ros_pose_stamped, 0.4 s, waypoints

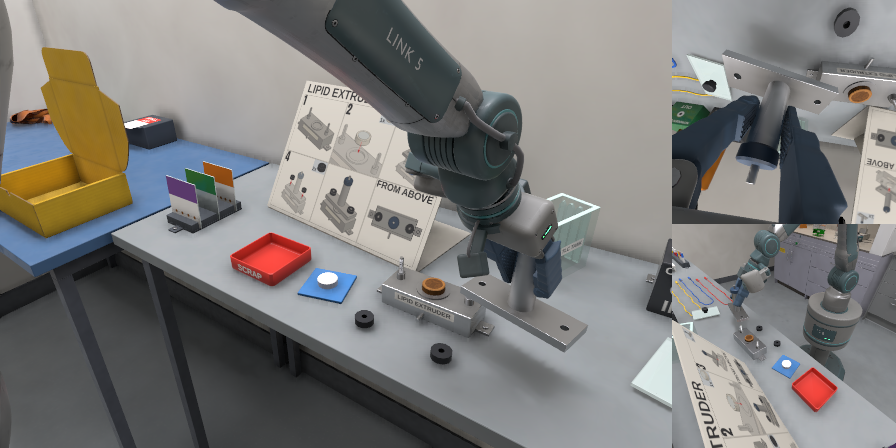R 517 -339 138, 44 -31 -84, 57 82 -1, 32. Camera -7 -267 473, 84 26 -47, 28 -96 -4
pose: {position: {x: 0.5174, y: -0.3387, z: 0.1376}, orientation: {x: 0.285, y: 0.916, z: -0.088, w: 0.266}}
gripper: {position: 0.0317}

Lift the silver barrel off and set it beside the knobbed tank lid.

pose: {position: {x: 0.4742, y: -0.3996, z: 0.1006}, orientation: {x: 0.339, y: 0.898, z: -0.111, w: 0.258}}
gripper: {position: 0.0167}
